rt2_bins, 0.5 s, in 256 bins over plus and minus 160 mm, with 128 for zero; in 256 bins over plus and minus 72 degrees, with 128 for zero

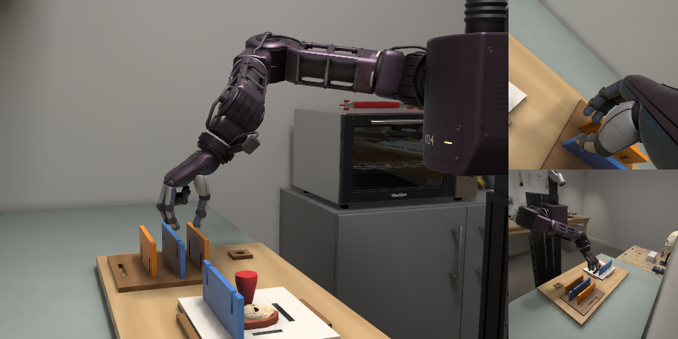R 538 -56 133, 0 0 -100, 99 11 0, 22, tips 12 22 105, 20 57 106, 5 57 105, -8 34 55, -18 33 50. Base. Camera 637 905 356, -21 -97 -14, -98 22 0

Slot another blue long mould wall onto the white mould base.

0 138 60 114 128 128 128 184 128 128 128 128 128 128 128 128 128 128 128 128 128 128 128 128 128 128
